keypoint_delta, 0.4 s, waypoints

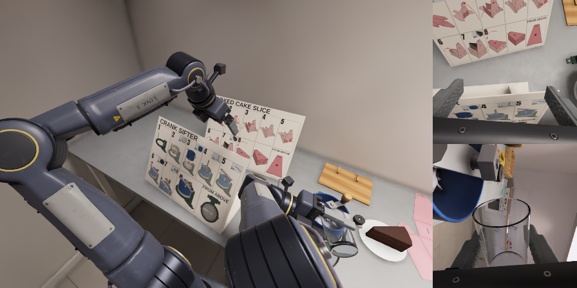R 298 473 210, 89 16 -42, 23 -97 11, 56. L 13 364 504, 35 87 35, 71 0 -71, 110. Base. Head 35 42. Camera 722, 0 67 74, 100 0 0

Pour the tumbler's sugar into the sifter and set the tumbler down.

R497504484507507533496526494 L500500500500500500500500500 B500500500
